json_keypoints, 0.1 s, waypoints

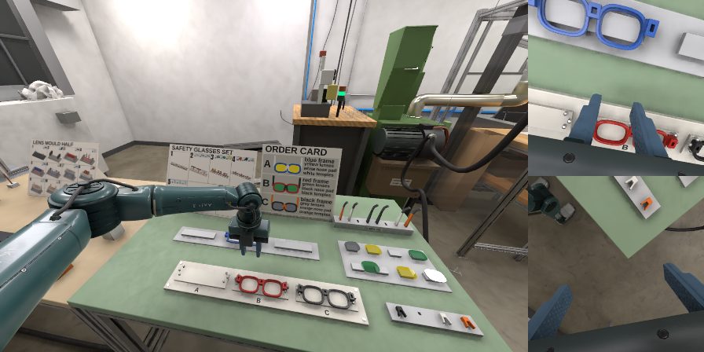R 233 -500 190, 2 2 -100, 84 -54 1, 110. L 474 71 68, 0 0 -100, -8 -100 0, 36. Base. Head 4 30. Camera 120 6 546, 86 6 -50, 7 -100 0
{"right": {"points": [231.4, -501.3, 310.3, 178.8, -464.2, 190.0, 288.0, -534.8, 190.8]}, "left": {"points": [474.5, 71.5, 188.3, 471.7, 43.3, 68.4, 476.2, 99.0, 68.2]}, "base": [0.0, 0.0, 0.000], "head": [0.069, 0.523]}

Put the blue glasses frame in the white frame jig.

{"right": {"points": [231.8, -500.8, 310.1, 179.2, -463.8, 189.8, 288.4, -534.3, 190.6]}, "left": {"points": [520.2, 93.7, 186.3, 518.1, 65.5, 66.4, 522.9, 121.3, 66.2]}, "base": [-0.6, 0.5, 0.000]}
